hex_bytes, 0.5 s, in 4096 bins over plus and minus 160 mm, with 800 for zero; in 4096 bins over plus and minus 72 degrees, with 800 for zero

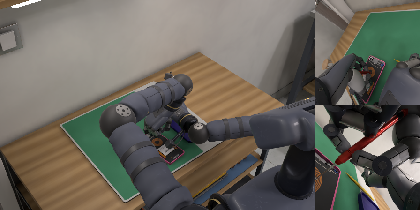R 45 960 1072, -26 64 73, -52 -73 45, 0, tips 35 65 102, 21 42 64, 5 40 64, -10 38 59, -22 38 55. L 30 950 923, 20 98 -1, 95 -19 26, 0, tips 18 -36 107, 19 -57 108, 6 -45 63, -11 -43 56, -22 -42 51. Base. Camera 1796, 2 66 75, 100 -2 0

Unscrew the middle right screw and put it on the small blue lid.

800800800800800800FFF8008008008008008008008008008008008008008008007FD8097C67FF7EA842FFF800800800800800800800800800800800800800800800800800800
